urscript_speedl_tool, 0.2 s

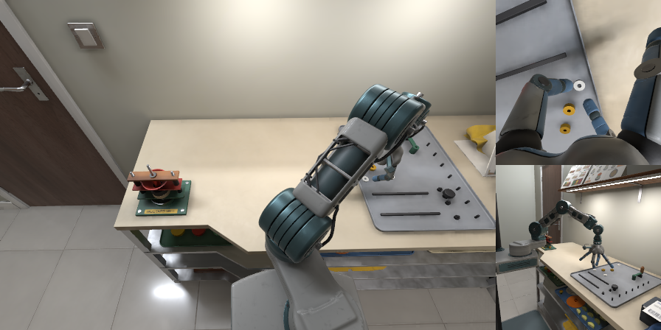R 443 686 511, 0 100 0, -47 0 88, 32, tips 0 -26 158, 125 0 138, 0 26 157, -124 0 138. Base. Head -3 52. Camera 735, 0 78 62, 100 0 0

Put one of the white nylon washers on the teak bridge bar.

speedl(in_tool([0.004, 0.002, 0.048, 0.00, 0.00, 0.28]), a=5)
rq_move(204)
set_thumb([0.000, 0.000, 0.000])
set_index([0.000, 0.000, 0.000])
set_middle([0.000, 0.000, 0.000])
set_ring([0.000, 0.000, 0.000])
set_base([0.000, 0.000, 0.00])
set_head([0.00, 0.00])
